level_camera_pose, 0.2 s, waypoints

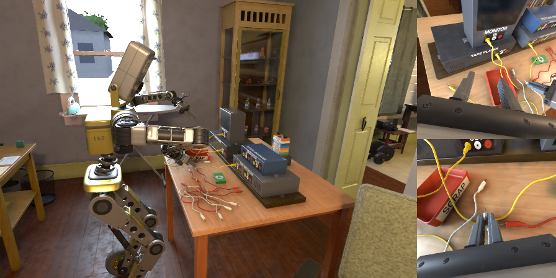R -76 589 1331, 61 63 48, 62 0 -79, 9. L -93 381 1595, 71 67 -23, -31 1 -95, 47. Base. Camera 1409, 1 31 95, 100 -2 0
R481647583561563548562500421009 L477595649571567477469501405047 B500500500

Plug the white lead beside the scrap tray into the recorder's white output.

R481643583562563547561500421008
